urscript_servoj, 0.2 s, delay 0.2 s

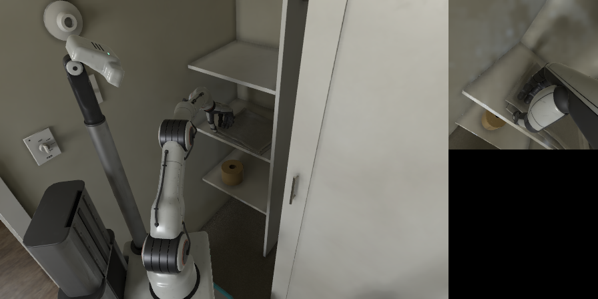R joints -76 45 64 -40 45 33, 299 783 894, 3 3 -100, 66 75 4, 31, tips 22 40 176, 30 91 178, 5 92 178, -18 93 172, -39 96 155. Torso joints 424. Camera 206 -502 1798, 7 77 -64, 99 -13 -4
servoj([-1.3349, 0.7767, 1.1173, -0.7043, 0.7898, 0.5836])
rq_move(198)
set_thumb([0.022, 0.040, 0.176])
set_index([0.030, 0.091, 0.178])
set_middle([0.005, 0.092, 0.178])
set_ring([-0.018, 0.093, 0.172])
set_little([-0.039, 0.096, 0.155])
set_torso([0.424])

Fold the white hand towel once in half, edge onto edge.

servoj([-1.3269, 0.8103, 1.0680, -0.7200, 0.7873, 0.5957])
rq_move(199)
set_thumb([0.021, 0.041, 0.176])
set_index([0.030, 0.093, 0.178])
